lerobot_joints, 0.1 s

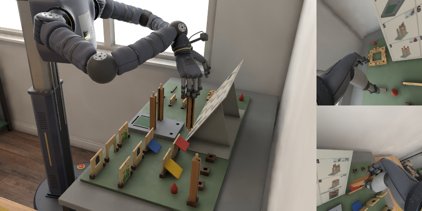R joints 77 40 -70 95 43 -111 98, 603 -273 282, 1 0 -100, 54 -84 0, 17, tips 15 31 124, 20 63 125, 4 63 126, -13 57 122, -28 59 109. L joints 63 47 -76 99 36 -72 72, 600 239 134, 0 -1 -100, -97 -26 0, 88, tips 15 5 125, 21 -97 127, 4 -99 125, -12 -100 122, -28 -100 105. Torso joints 763. Base. Camera 648 -1292 784, -14 87 -48, 99 17 2
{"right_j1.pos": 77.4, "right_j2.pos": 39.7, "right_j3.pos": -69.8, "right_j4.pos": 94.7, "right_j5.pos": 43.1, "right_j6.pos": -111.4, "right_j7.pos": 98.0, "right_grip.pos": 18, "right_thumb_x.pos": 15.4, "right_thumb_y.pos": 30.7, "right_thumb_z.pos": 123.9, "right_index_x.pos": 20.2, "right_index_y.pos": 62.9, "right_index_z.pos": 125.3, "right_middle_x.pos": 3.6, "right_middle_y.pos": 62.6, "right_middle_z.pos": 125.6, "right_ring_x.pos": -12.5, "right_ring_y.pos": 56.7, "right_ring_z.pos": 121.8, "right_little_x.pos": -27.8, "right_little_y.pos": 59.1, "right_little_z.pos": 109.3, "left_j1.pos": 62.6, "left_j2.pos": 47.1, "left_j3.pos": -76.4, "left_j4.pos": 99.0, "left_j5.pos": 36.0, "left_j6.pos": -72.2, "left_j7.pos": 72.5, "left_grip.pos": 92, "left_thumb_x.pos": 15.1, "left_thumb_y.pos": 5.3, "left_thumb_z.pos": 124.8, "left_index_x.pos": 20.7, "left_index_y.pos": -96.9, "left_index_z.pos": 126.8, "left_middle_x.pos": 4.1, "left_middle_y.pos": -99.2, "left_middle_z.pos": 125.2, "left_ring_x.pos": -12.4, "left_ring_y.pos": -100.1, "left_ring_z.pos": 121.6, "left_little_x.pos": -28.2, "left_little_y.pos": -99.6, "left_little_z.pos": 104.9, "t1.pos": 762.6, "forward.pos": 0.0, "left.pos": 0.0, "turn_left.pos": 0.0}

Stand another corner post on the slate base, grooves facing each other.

{"right_j1.pos": 84.0, "right_j2.pos": 33.9, "right_j3.pos": -80.1, "right_j4.pos": 92.1, "right_j5.pos": 51.3, "right_j6.pos": -115.1, "right_j7.pos": 113.9, "right_grip.pos": 2, "right_thumb_x.pos": 17.0, "right_thumb_y.pos": 45.3, "right_thumb_z.pos": 119.5, "right_index_x.pos": 20.0, "right_index_y.pos": 53.4, "right_index_z.pos": 122.4, "right_middle_x.pos": 4.0, "right_middle_y.pos": 56.3, "right_middle_z.pos": 123.4, "right_ring_x.pos": -12.5, "right_ring_y.pos": 56.6, "right_ring_z.pos": 121.8, "right_little_x.pos": -27.4, "right_little_y.pos": 59.5, "right_little_z.pos": 109.3, "left_j1.pos": 62.4, "left_j2.pos": 47.1, "left_j3.pos": -76.5, "left_j4.pos": 98.9, "left_j5.pos": 35.8, "left_j6.pos": -71.9, "left_j7.pos": 72.6, "left_grip.pos": 92, "left_thumb_x.pos": 15.3, "left_thumb_y.pos": 5.5, "left_thumb_z.pos": 124.7, "left_index_x.pos": 20.8, "left_index_y.pos": -101.4, "left_index_z.pos": 125.0, "left_middle_x.pos": 4.1, "left_middle_y.pos": -99.8, "left_middle_z.pos": 125.2, "left_ring_x.pos": -12.5, "left_ring_y.pos": -100.8, "left_ring_z.pos": 121.6, "left_little_x.pos": -28.2, "left_little_y.pos": -100.1, "left_little_z.pos": 104.5, "t1.pos": 765.3, "forward.pos": 0.0, "left.pos": 0.0, "turn_left.pos": 0.0}
